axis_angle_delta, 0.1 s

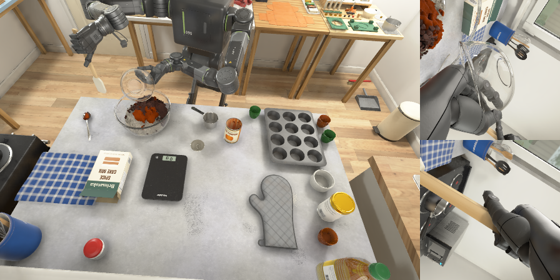R 530 -351 373, 39 -89 -24, 90 42 -10, 0, tips 65 98 76, 23 44 58, 5 45 53, -13 42 47, -28 38 45. L 441 -120 272, 62 -48 62, -71 0 70, 0, tips 17 -36 124, 26 -49 124, 2 -48 123, -12 -46 119, -28 -49 109. Base. Camera 1067 416 865, -55 -17 -82, -35 94 4

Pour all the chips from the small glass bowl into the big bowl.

right position: 0.0 0.1 0.1; rotation: -0.97 0.05 0.22 0.1; thumb: 0.0 -0.3 0.4; index: 0.1 0.1 -0.1; middle: 0.0 0.2 0.0; ring: 0.0 0.1 0.0; little: 0.0 0.0 0.0
left position: 0.0 0.0 0.1; rotation: 0.34 -0.33 0.88 0.4; thumb: -0.2 -3.2 -1.6; index: -0.6 1.2 -0.6; middle: 0.3 0.9 -0.5; ring: 0.0 0.0 0.0; little: 0.1 0.1 0.0
